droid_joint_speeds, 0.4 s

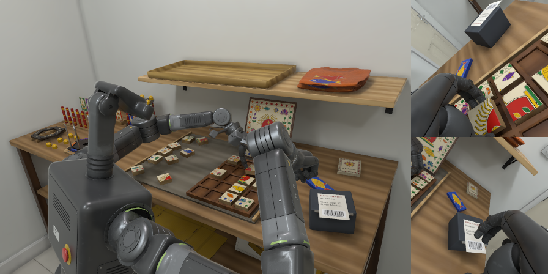R joints 144 82 -88 123 92 -82 34, 449 -323 1010, 17 3 -99, 97 17 17, 54, tips 15 12 124, 24 81 126, 6 82 125, -10 40 66, -22 39 59. L joints 109 24 -87 70 115 -55 -35, 644 2 855, 7 -14 -99, -26 95 -15, 44, tips 15 -16 124, 24 -75 125, 7 -75 125, -10 -42 56, -22 -42 51. Torso joints 123. Base. Camera -107 -731 1450, 54 74 -40, 78 -62 -9

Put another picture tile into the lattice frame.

[0.00, 0.00, 0.00, 0.00, 0.00, 0.00, 0.00, 0.44, 0.000, 0.000, 0.000, 0.000, 0.000, 0.000, 0.000, 0.000, 0.000, 0.000, 0.000, 0.000, 0.000, 0.000, 0.000, -0.04, 0.01, 0.00, 0.02, -0.03, 0.03, -0.01, 0.70, 0.000, 0.000, 0.000, 0.000, 0.000, 0.000, 0.000, 0.000, 0.000, 0.000, 0.000, 0.000, 0.000, 0.000, 0.000, 0.000, 0.000, 0.000, 0.000]
